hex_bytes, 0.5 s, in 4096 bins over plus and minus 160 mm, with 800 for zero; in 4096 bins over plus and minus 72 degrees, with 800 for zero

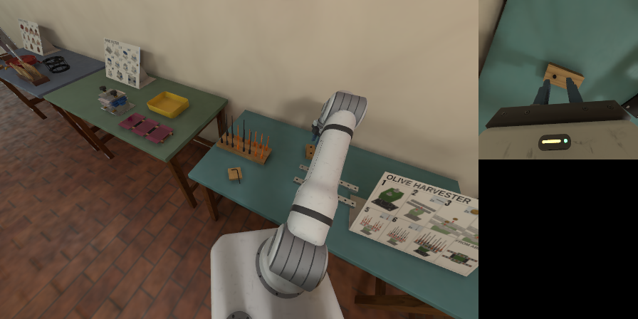R 439 724 700, 1 100 0, 22 0 -98, 32. Base. Camera 808, 0 79 62, 100 0 0

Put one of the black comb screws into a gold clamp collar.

7CC7949D0800800800B61800800800
